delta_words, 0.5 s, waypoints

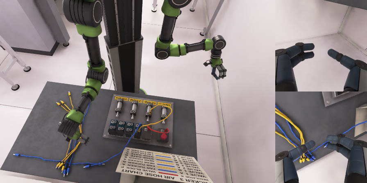R -302 954 219, 29 95 -14, 88 -32 -35, 26, tips 0 -22 130, 12 21 130, -12 21 130. L 558 829 592, 19 47 -86, 2 88 48, 31, tips 0 24 129, 12 -24 130, -12 -24 130. Base. Camera 1073, 2 86 51, 100 -2 0

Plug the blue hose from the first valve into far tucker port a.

R left 45 down 57 away 17 tipaway 6 ccw 14 tipleft 17 open 1t500500500i500500500m500500500 L right 0 tipaway 0 open 1t500500500i500500500m500500500 B500500500
